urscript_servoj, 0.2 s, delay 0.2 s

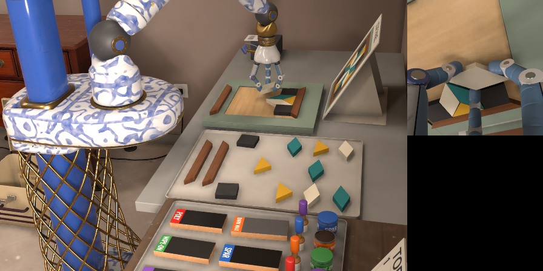R joints -54 55 -6 80 7 45 8, 413 425 855, 0 0 -100, 79 61 1, 43, tips 0 -29 147, 26 15 147, -25 14 147. Torso joints 586. Base. Camera 718 -1303 1594, -27 84 -46, 96 27 -7
servoj([-0.9453, 0.9593, -0.1070, 1.4015, 0.1247, 0.7813, 0.1425])
rq_move(179)
set_thumb([0.000, -0.029, 0.147])
set_index([0.026, 0.015, 0.147])
set_middle([-0.025, 0.014, 0.147])
set_torso([0.586])
set_base([0.000, 0.000, 0.0000])

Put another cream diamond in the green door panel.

servoj([-0.9261, 0.9906, -0.0922, 1.4039, 0.1372, 0.7443, 0.1297])
rq_move(205)
set_thumb([0.000, -0.026, 0.146])
set_index([0.021, 0.015, 0.145])
set_middle([-0.020, 0.011, 0.145])
set_base([0.000, 0.000, -0.0001])
